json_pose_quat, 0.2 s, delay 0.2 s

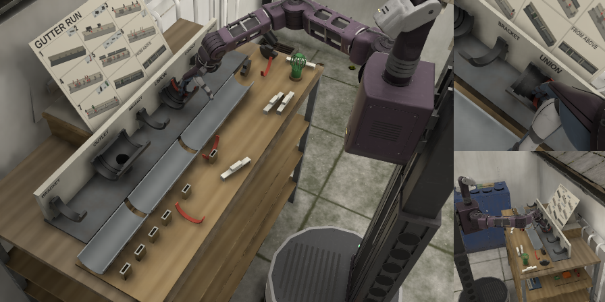R 596 -136 80, -22 17 -96, 95 -18 -25, 81, tips 13 -17 99, 18 96 100, 4 96 101, -10 97 98, -24 95 81. Base. Camera 187 924 1116, 18 -63 -75, -96 -29 2
{"arm": {"position": [0.596, -0.136, 0.080], "rotation": [0.137, -0.766, -0.627, 0.034], "gripper": 0.081, "thumb": [0.013, -0.017, 0.099], "index": [0.018, 0.096, 0.100], "middle": [0.004, 0.096, 0.101], "ring": [-0.010, 0.097, 0.098], "little": [-0.024, 0.095, 0.081]}, "base": [0.000, 0.000, 0.000]}

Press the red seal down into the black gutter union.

{"arm": {"position": [0.590, -0.143, 0.061], "rotation": [0.140, -0.766, -0.626, 0.037], "thumb": [0.013, -0.018, 0.099], "middle": [0.004, 0.097, 0.101]}}
